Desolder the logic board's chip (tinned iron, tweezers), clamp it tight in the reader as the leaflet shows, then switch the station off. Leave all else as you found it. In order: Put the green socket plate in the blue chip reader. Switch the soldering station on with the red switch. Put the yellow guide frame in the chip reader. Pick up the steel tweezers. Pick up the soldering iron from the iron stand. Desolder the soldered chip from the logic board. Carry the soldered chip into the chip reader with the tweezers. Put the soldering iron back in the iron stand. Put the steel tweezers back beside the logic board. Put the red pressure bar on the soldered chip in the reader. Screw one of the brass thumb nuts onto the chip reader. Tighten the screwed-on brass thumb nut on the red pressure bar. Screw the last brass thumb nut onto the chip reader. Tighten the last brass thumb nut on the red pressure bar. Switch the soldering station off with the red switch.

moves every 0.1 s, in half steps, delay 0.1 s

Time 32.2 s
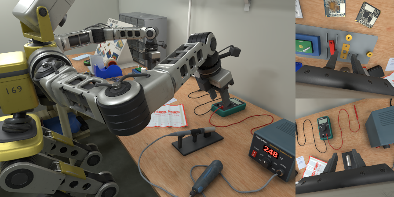C527 R556582404541588523548500412046e487550338 L503604524498600499541500409040e433553540

hold
L501508499501500499495
L503518497
L504530498
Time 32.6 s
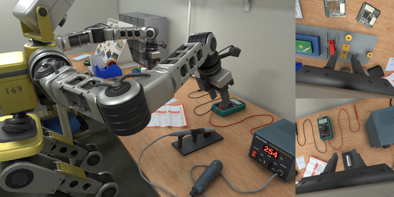C527 R556582404541588523548500412046e487550338 L503605523499600499541500409035e433553540

L504536498501500499500
L501536499
L500528500
L500518500
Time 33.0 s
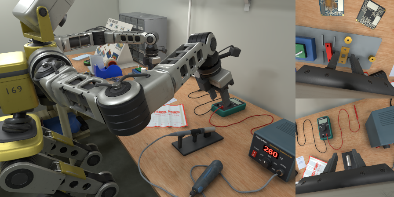C527 R556582404541588523548500412046e487550338 L503612523500600500541500409035e434557540

L500510500
hold
L500502500
hold
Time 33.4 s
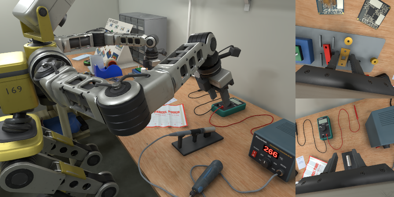C527 R556582404541588523548500412046e487550338 L503614523500600500541500409035e434558540

hold
L500500500500500500485
hold
hold
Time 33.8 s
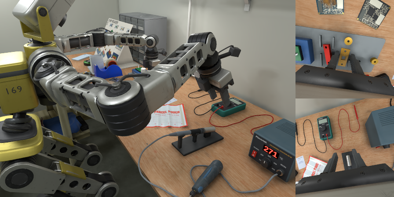C527 R556582404541588523548500412046e487550338 L503614523500600500541500409031e434558540

hold
hold
L500500500500500500494
hold
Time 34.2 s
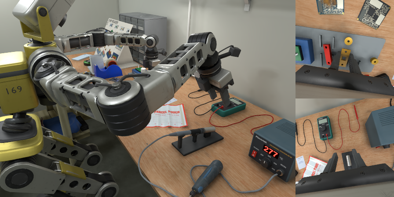C527 R556582404541588523548500412046e487550338 L503614523500600500541500409025e434558540

hold
L500490500
L500478500500504500500
L499460504500516500500
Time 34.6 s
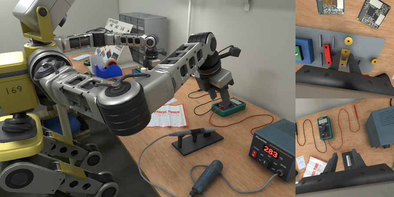C527 R556582404541588523548500412046e487550338 L503614523500600500541500409025e434558540

L497448509500530500500e494466503
L492440514500548500500
R500500500 L489440520500560500500
L485446527500566500500
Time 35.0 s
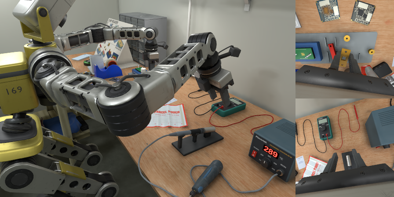C527 R556583404541588523548500412046e487550338 L503603525500600500520500402025e432552541

L481452535500566500500
L477466545500566500500
L473480552500564500500
L471490558501564501500
